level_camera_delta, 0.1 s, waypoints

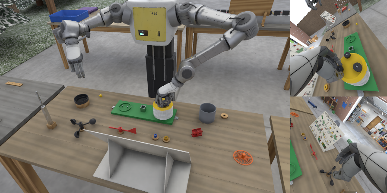R -370 524 953, 0 100 1, 19 0 -98, 33, tips 15 26 134, 25 75 135, 7 75 135, -11 44 71. L 59 725 908, 0 100 1, 100 -1 9, 17, tips 16 -35 134, 25 -69 135, 6 -69 134, -11 -44 67. Base. Camera 847, -4 59 81, 100 7 0

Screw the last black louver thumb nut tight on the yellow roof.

R498501500500500500499t500500500i500500500r500500500 L500500499499524500485t501487496i499507499m500506498r500499497 B500500500
